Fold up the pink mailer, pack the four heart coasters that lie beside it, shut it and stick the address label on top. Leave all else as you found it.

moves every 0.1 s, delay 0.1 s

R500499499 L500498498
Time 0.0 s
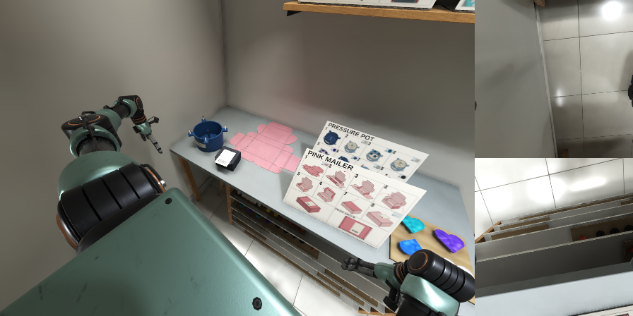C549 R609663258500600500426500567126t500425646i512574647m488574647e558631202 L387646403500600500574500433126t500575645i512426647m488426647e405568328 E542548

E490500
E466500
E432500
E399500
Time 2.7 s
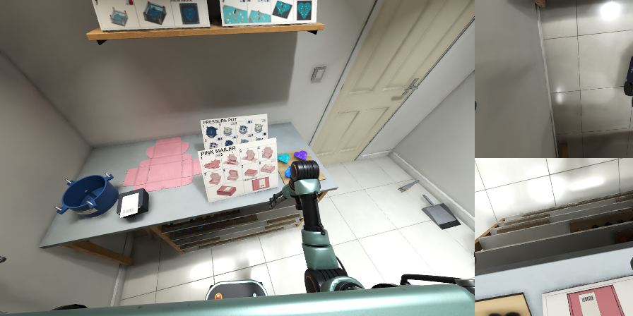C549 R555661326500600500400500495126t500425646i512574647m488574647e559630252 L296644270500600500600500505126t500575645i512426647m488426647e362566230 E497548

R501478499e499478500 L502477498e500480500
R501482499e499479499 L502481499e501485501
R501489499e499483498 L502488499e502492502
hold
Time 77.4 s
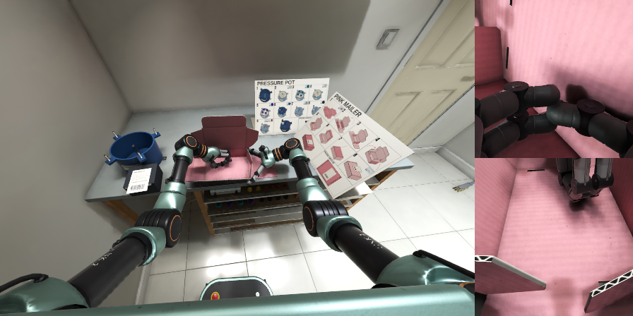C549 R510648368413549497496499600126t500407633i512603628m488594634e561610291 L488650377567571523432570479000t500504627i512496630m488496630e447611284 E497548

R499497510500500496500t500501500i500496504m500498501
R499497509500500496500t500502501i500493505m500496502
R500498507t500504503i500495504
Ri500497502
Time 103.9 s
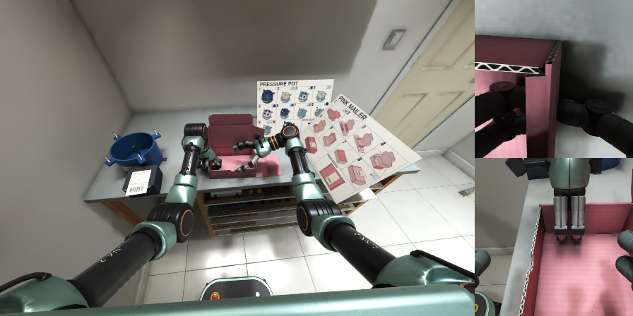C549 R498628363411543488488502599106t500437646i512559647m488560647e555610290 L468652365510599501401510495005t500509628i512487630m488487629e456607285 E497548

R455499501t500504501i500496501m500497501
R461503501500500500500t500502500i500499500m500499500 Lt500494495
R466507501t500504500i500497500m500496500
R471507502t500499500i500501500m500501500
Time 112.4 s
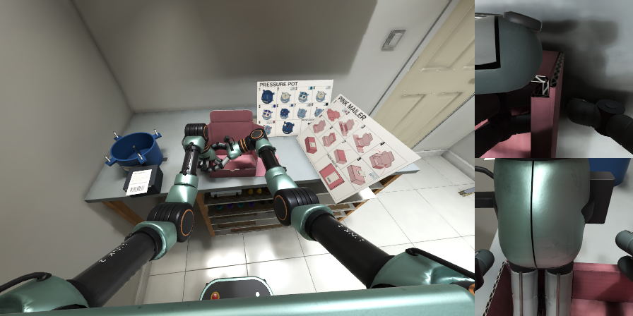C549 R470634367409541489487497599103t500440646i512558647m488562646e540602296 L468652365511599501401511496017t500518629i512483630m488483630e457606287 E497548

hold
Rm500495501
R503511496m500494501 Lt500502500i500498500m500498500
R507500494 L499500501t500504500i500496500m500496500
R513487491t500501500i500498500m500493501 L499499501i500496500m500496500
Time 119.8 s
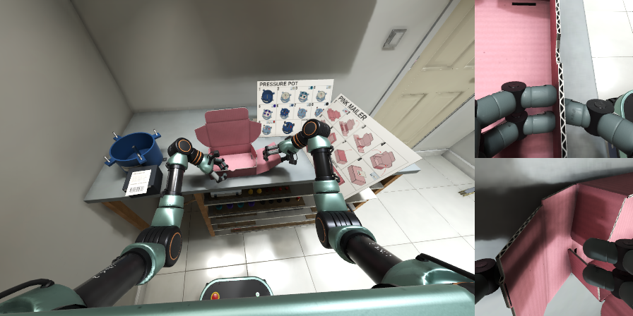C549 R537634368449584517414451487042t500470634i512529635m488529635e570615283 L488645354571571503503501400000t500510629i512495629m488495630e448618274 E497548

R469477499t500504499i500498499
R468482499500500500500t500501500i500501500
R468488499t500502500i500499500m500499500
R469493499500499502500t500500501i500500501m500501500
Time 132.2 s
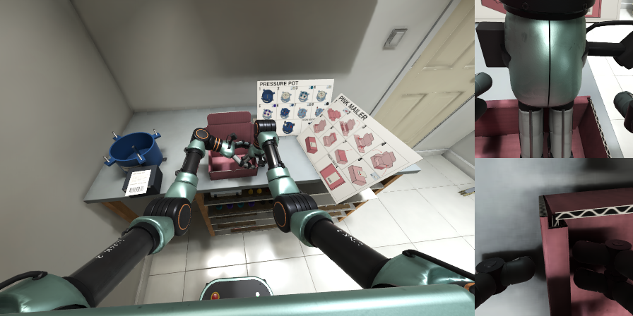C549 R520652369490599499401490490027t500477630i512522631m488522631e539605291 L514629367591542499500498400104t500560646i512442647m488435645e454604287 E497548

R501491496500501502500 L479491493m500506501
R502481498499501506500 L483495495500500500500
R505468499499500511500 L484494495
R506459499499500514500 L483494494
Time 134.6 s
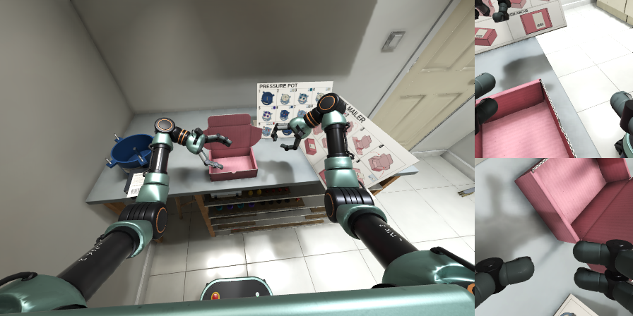C549 R543615373440579509430442540028t500477630i512522631m488523631e576602295 L487614355591538484476518405095t500557645i512445646m488445646e437607286 E497548

R500472499e499475502 L500472499e500475503
R500474499e499476502 L500474499e500475503
R500478499e499478501 L499477499e500476502
R499478499e499478501 L499478499e500477502
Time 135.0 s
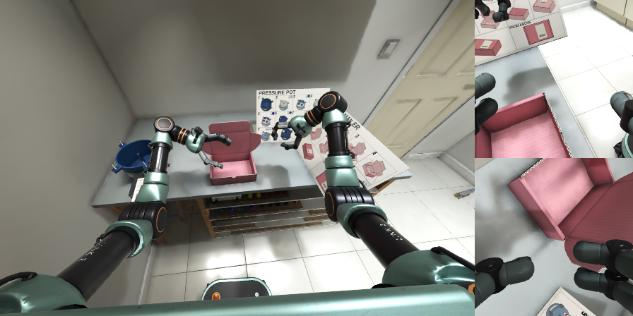C549 R543614373440579509429442540028t500477630i512522631m488523631e576602296 L487612355591538484476518405095t500557645i512445646m488445646e437607287 E497548

R499476499e499477501 L500477499e500476502
R499478498e499478501 L500479498e500476502
R500478498e499477501 L500478498e500476502
R500477499e499477501 L499477498e500476502
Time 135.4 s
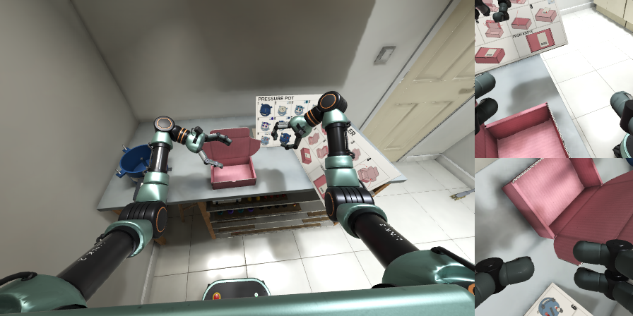C549 R543614373440579509429442540028t500477630i512522631m488523631e576601295 L487613355591538484476518405095t500557645i512445646m488445646e437606286 E497548

R500476499e499477501 L500476499e500476502
R500477499e499477501 L500477499e500476502
R500478499e499478501 L500478499e500476502
R500478499e499478501 L499478498e500477502
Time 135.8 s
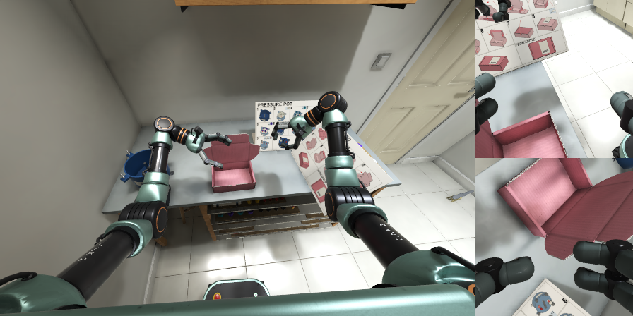C549 R543614373440579509429442540028t500477630i512522631m488523631e576602295 L487612355591538484476518405095t500557645i512445646m488445646e437607287 E497548

R499478498e499478501 L499478498e500477502
R499477498e499478501 L500478498e500476502
R499477499e499477501 L500477499e500475502
R500478499e499477501 L500478499e500476502
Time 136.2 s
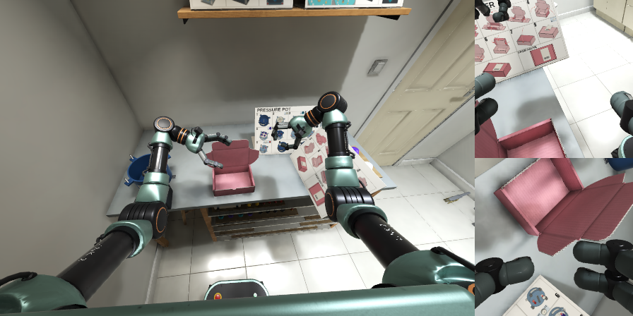C549 R543614373440579509429442540028t500477630i512522631m488523631e576602295 L487612355591538484476518405095t500557645i512445646m488445646e437607286 E497548

R500481499e499478500 L500481499e500477502
R500486498e499482499 L499487498e500480501
L499492498
R499497499
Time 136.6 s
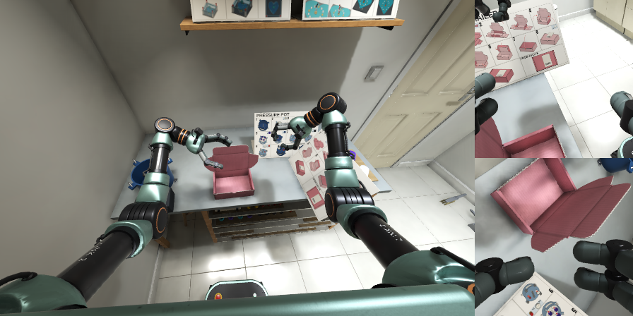C549 R543616373440579509429442540028t500477630i512522631m488523631e576602295 L487614355591538484476518405095t500557645i512445646m488445646e437607286 E497548

R499499499 L500499499
hold
hold
hold
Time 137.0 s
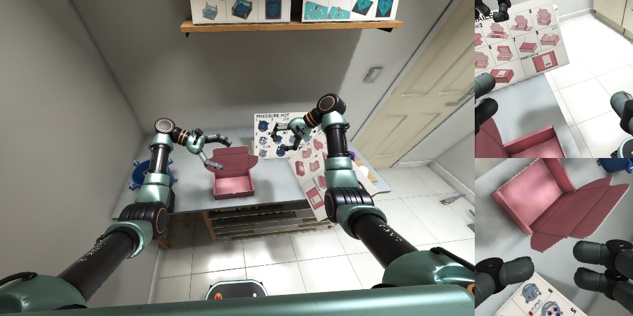C549 R543616373440579509429442540028t500477630i512522631m488523631e576602295 L487614355591538484476518405095t500557645i512445646m488445646e437608286 E497548

B501498499
B503493496
B506486493
B509479489
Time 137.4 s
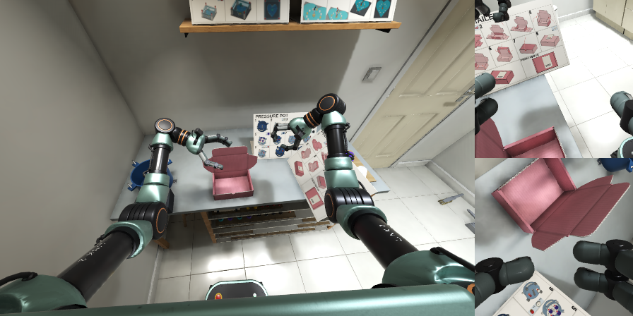C549 R544615373440579509429442540028t500477630i512522631m488523631e577602296 L487614356591538484476518405095t500557645i512445646m488445646e439608287 E497548

B512472485
B515465480
B518459478
B520453474
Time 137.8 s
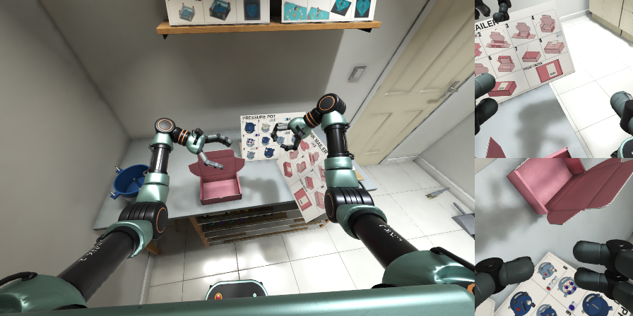C549 R544616373440579509429442540028t500477630i512522631m488523631e577602295 L487614356591538484476518405095t500557645i512445646m488445646e438607287 E497548

B522449472
B523444469
B525440467
B526436465
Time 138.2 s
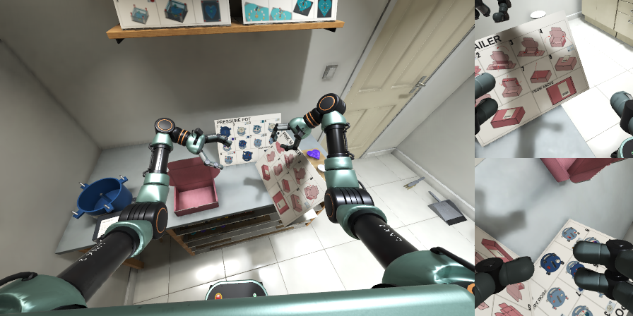C549 R544616373440579509429442540028t500477630i512522631m488523631e573602294 L487614355591538484476518405095t500557645i512445646m488445646e434607284 E497548

B528433463
B528433463
B528431462
B528430462
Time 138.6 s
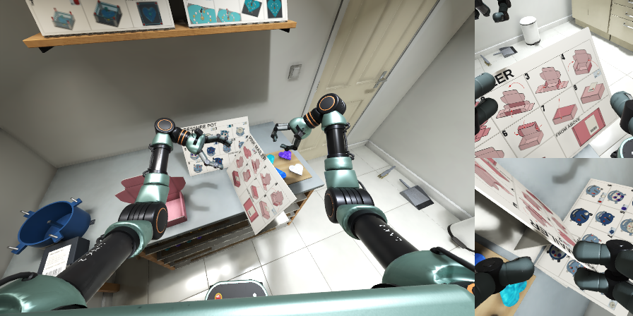C549 R543616373440579509429442540028t500477630i512522631m488523631e576602294 L487614355591538484476517405095t500557645i512445646m488445646e437608286 E497548

B529430462
B528432463
B528432463
B526436465
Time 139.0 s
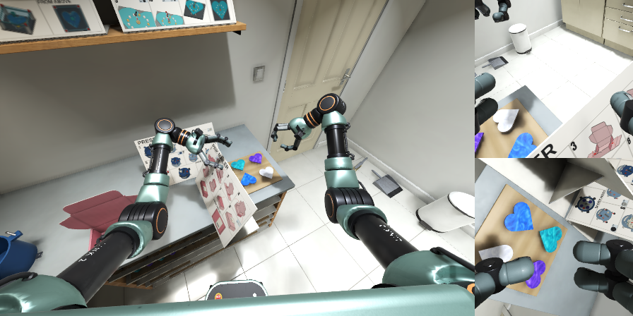C549 R543616373440579509429442540028t500477630i512522631m488523631e576602294 L487614355591538484476518405095t500557645i512445646m488445646e437608286 E497548

B525440467
B523444469
B522448471
B520453473
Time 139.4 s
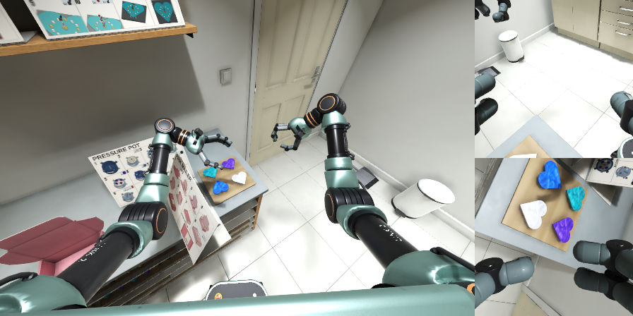C549 R543616373439579509430441540028t500477630i512522631m488523631e572602294 L486614355591539484476518405095t500557645i512445646m488445646e433608283 E497548

B518459477
B515464480
B513471485
B510478488
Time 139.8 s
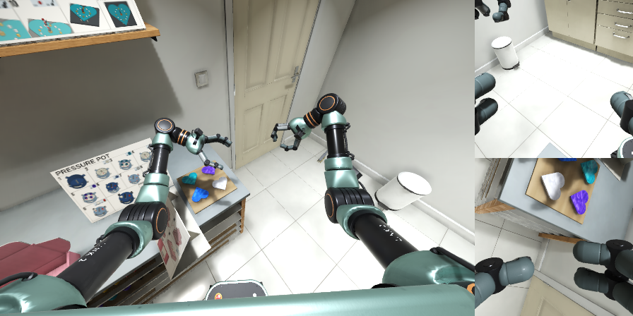C549 R543616373439579509430441540028t500477630i512522631m488523631e575602294 L486614355591539484476517405095t500557645i512445646m488445646e436608285 E497548

B507485491
B503492495
hold
hold
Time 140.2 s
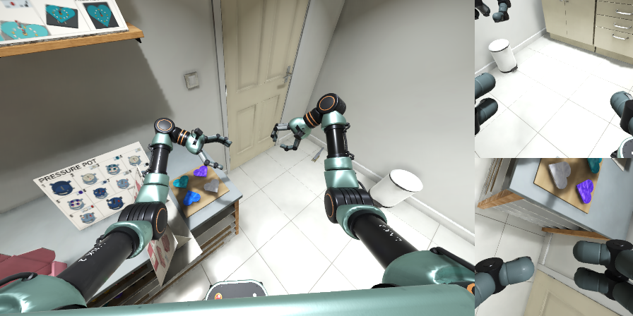C549 R543616373439579509430441540028t500477630i512522631m488523631e575602294 L486614355591539484476517405095t500557645i512445646m488445646e436608285 E497548

hold
hold
hold
hold
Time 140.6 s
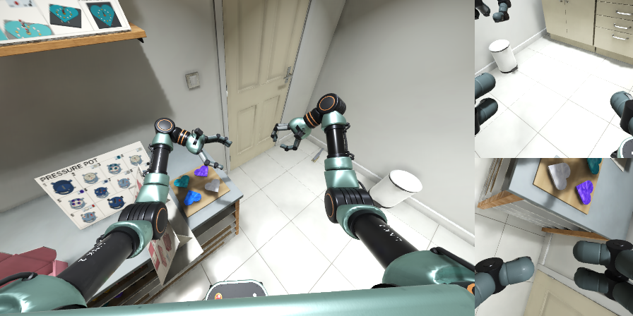C549 R543616373440579509429442540028t500477630i512522631m488523631e576602295 L487614355591538484476518405095t500557645i512445646m488445646e438608286 E497548

hold
hold
hold
hold
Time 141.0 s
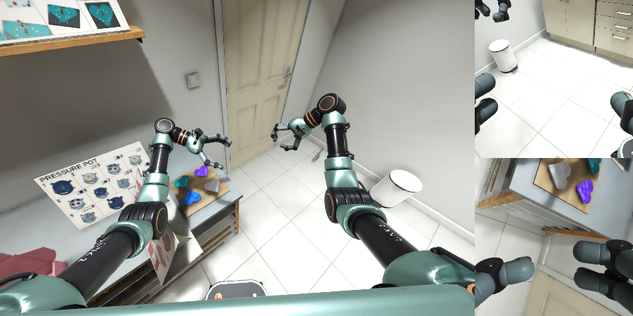C549 R543616373440579509429442540028t500477630i512522631m488523631e576602295 L487614355591538484476518405095t500557645i512445646m488445646e437608286 E497548

L492511500498497507500t500498500i500501500m500501500
L484525502496493514500t500494500i500504500m500504500
L476535502494490520500t500498500i500503500m500503500
L473541502493488523500t500495501i500504501m500504501
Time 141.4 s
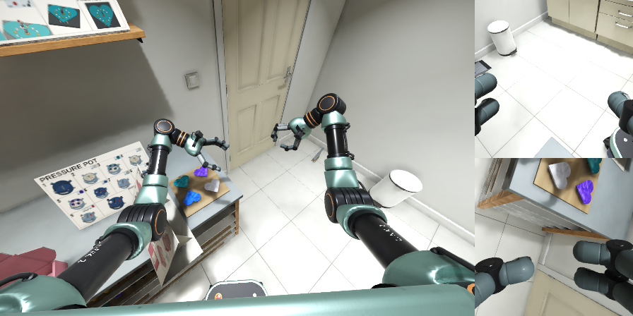C549 R543616373440579509429442540028t500477630i512522631m488523631e576602295 L482621356586549488480511403089t500553645i512447646m488447646e437608285 E497548

L471542502493487525500t500501500i500500501m500501500
L471544502493487526500
L471543501493487526500i500499500m500499500
L471542500493486525500
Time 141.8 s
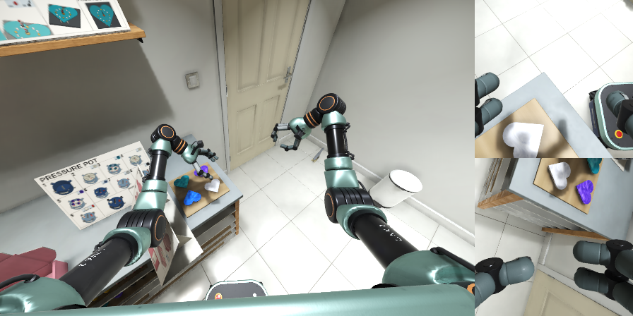C549 R543616373440579509429442540028t500477630i512522631m488523631e576602295 L470640358566575495497497400088t500553646i512447647m488448647e436611282 E497548

L470543498493486525500
L471542497494486525500
L471542496495486526500
L470542495495485527500
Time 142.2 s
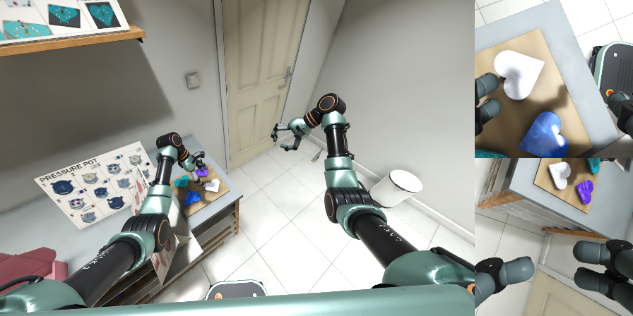C549 R543616373440579509429442540028t500477630i512522631m488523631e576602295 L457658358537593497520489402089t500554645i512447647m488447647e439613280 E497548

L469542493495485527500
L469540492496486527500
L472536491497488525500
L478529491498490521500
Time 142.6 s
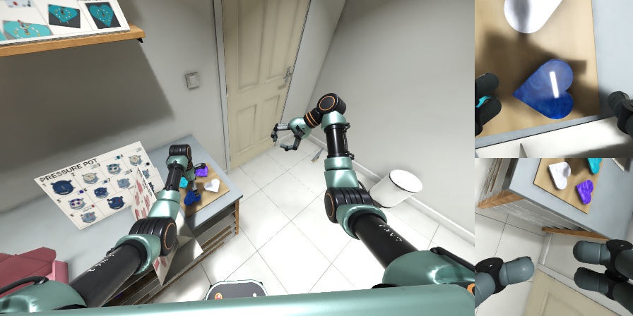C549 R543616373440579509429442540028t500477630i512522631m488523631e576602295 L443677355497600494544496410089t500554645i512447647m488447647e445615278 E497548

L486517494499494512500
hold
hold
hold
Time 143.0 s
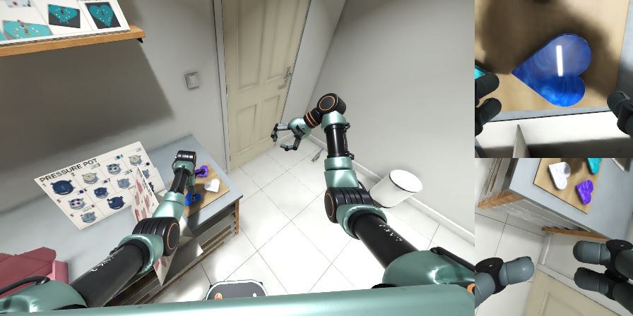C549 R543616373440579509429442540028t500477630i512522631m488523631e576602295 L439682354487599492549500413089t500554645i512447647m488447647e446614278 E497548

L498514498
L497529498
L497533498
L498527499
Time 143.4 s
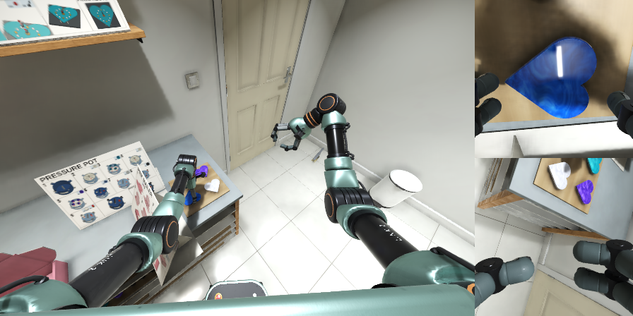C549 R543616373440579509429442540028t500477630i512522631m488523631e576602295 L438690353487599492549499413089t500554645i512447647m488447647e445614280 E497548

L498516498
hold
L500499499
Lt500495500i500503500m500504500
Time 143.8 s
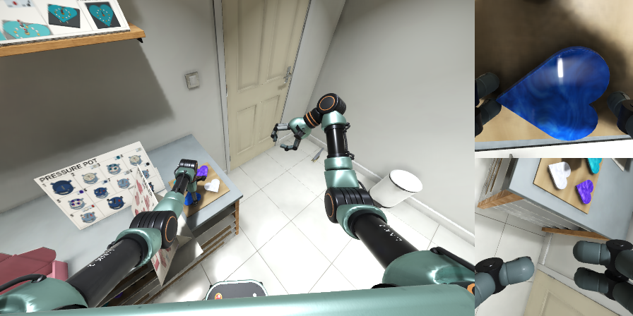C549 R543616373440579509429442540028t500477630i512522631m488523631e576602295 L438696353487599492549500413089t500554645i512447647m488447647e444611282 E497548

Lt500487495i500511497m500512496
Li500511496m500512495
Lt500492495i500512490m500513489
Lt500496497i500502500m500502499
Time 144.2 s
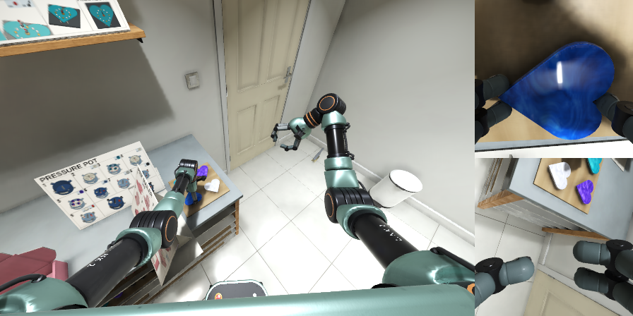C549 R543616373440579509429442540028t500477630i512522631m488523631e576602295 L438696353487599492549500413068t500544641i512458642m488459641e444611282 E497548

Lt500492499i500502503m500502503
Lt500488499i500505504m500504505
Lt500487499i500510501m500509502
Lt500489498m500510499
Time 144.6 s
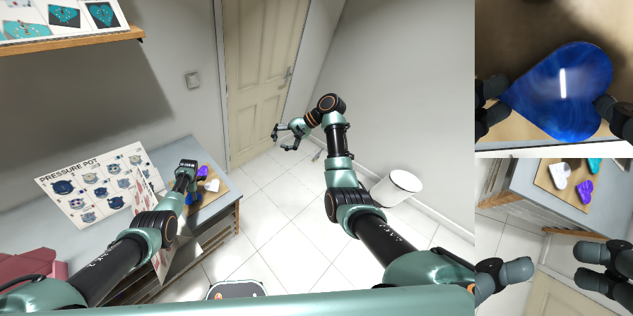C549 R543616373440579509429442540028t500477630i512522631m488523631e576602295 L438696353487599492549500413067t500541640i512456645m488457644e444611282 E497548

Lm500510499
Li500510499
hold
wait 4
L499484498
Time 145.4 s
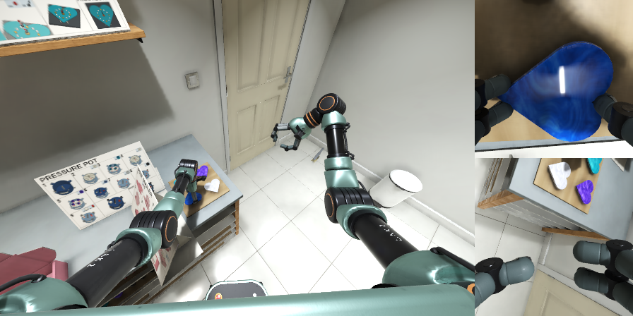C549 R543616373440579509429442540028t500477630i512522631m488523631e576602295 L438696354487599492549500413066t500541640i512457645m488458644e444611282 E497548

L498468499
L493455504500501497500
L488451509499501493500
L483449514500502491500
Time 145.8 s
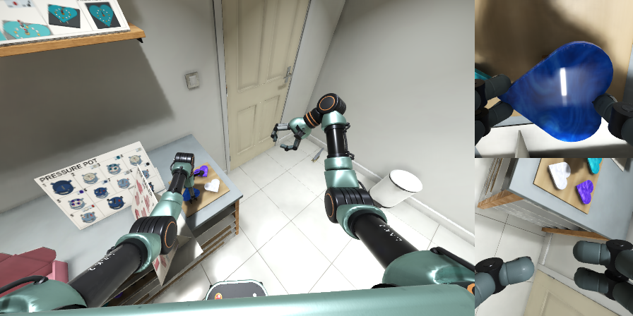C549 R543616373440579509430441540028t500477630i512522631m488523631e576602295 L435680356491599492548498412066t500541640i512457645m488458644e442613280 E497548

L482451516502503490500
L481452516505503490500
L480452514506503491500
L479451513507504492500
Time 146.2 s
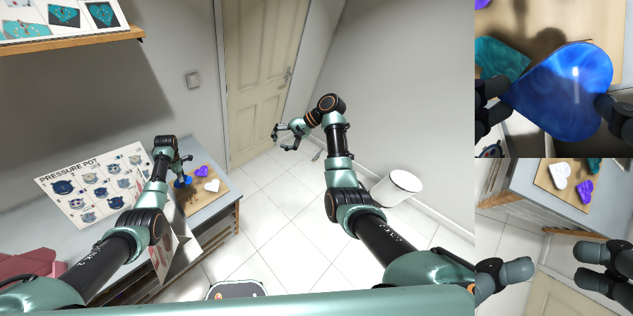C549 R543616373440579509429442540028t500477630i512522631m488523631e576602295 L429663361503600497544496410066t500541640i512457645m488458644e435610283 E497548

L477452511508505492500
L476453508509506493500
L473453505509506493500
L472454500509507493500
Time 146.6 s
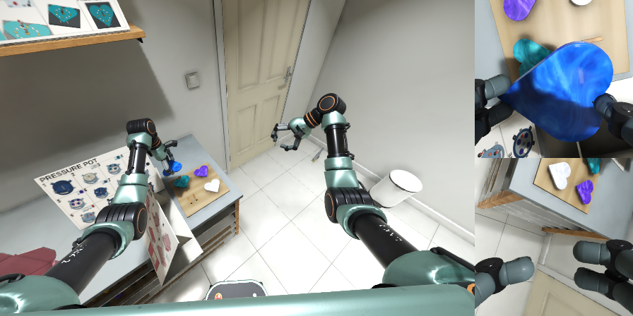C549 R543616373440579509429442540028t500477630i512522631m488523631e576602295 L420643366514599508537503407066t500541640i512457645m488458644e424606285 E497548

L469455496509508494500
L467460489509509495500
L464464481508511495500
L463475472506511495500
